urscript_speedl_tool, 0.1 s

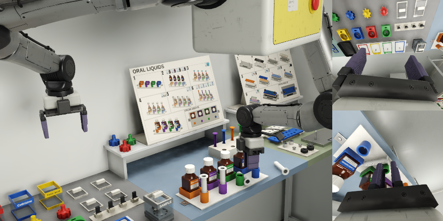R 265 551 1181, 0 100 -7, 21 -7 -98, 17. L -300 327 985, 0 100 0, 93 0 37, 94. Base. Camera 1486, -1 28 96, 100 5 0

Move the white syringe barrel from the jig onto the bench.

speedl(in_tool([0.000, 0.000, 0.000, 0.00, 0.00, 0.00]), a=5) # right
rq_move(208) # right
speedl(in_tool([0.000, 0.000, 0.000, 0.00, 0.00, 0.00]), a=5) # left
rq_move(0) # left
set_base([0.000, 0.000, 0.00])
